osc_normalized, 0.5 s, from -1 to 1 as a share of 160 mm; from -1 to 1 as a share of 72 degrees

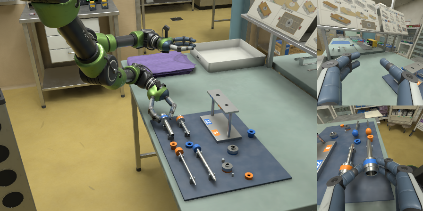R 479 -80 49, -24 -83 -51, -96 29 0, 26, tips 0 -22 144, 12 21 147, -12 22 147. L 733 102 242, 72 -70 0, -70 -72 0, 45, tips 0 32 145, 12 -31 146, -12 -31 146. Base. Camera -81 -1025 735, 43 75 -50, 86 -51 -2

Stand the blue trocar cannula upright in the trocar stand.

[0.246, -0.138, 0.588, 0.227, -0.226, -0.163, 0.82, 0.000, -0.001, 0.006, 0.000, 0.000, 0.000, 0.000, 0.000, 0.000, 0.000, 0.000, 0.000, 0.000, 0.000, 0.000, 0.28, 0.000, 0.000, 0.000, 0.000, 0.000, 0.000, 0.000, 0.000, 0.000, 0.000, 0.000, 0.000]
